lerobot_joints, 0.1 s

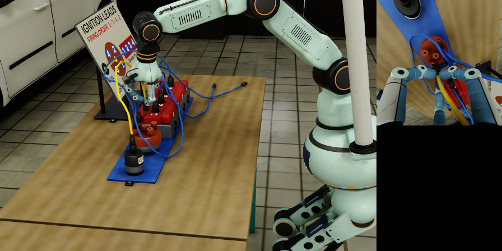R joints -26 32 62 -16 74 85, 562 220 181, 14 -14 -98, 55 -81 20, 4, tips 0 -15 132, 8 3 133, -5 4 133. Torso joints 210. Base. Camera 155 1640 770, 17 -89 -42, -98 -17 -3
{"j1.pos": -26.3, "j2.pos": 32.0, "j3.pos": 62.2, "j4.pos": -16.1, "j5.pos": 73.7, "j6.pos": 85.5, "grip.pos": 3, "thumb_x.pos": 0.0, "thumb_y.pos": -14.8, "thumb_z.pos": 131.8, "index_x.pos": 7.6, "index_y.pos": 3.4, "index_z.pos": 132.7, "middle_x.pos": -5.3, "middle_y.pos": 4.5, "middle_z.pos": 133.1, "t1.pos": 210.5, "forward.pos": 0.0, "left.pos": 0.0, "turn_left.pos": 0.0}

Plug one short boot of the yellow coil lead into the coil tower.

{"j1.pos": -24.7, "j2.pos": 35.2, "j3.pos": 56.8, "j4.pos": -12.5, "j5.pos": 77.5, "j6.pos": 86.3, "grip.pos": 1, "thumb_x.pos": 0.0, "thumb_y.pos": -4.0, "thumb_z.pos": 124.9, "index_x.pos": -8.9, "index_y.pos": -5.3, "index_z.pos": 118.3, "middle_x.pos": 10.5, "middle_y.pos": -5.7, "middle_z.pos": 117.8, "t1.pos": 210.5, "forward.pos": 0.0, "left.pos": -0.1, "turn_left.pos": 0.0}
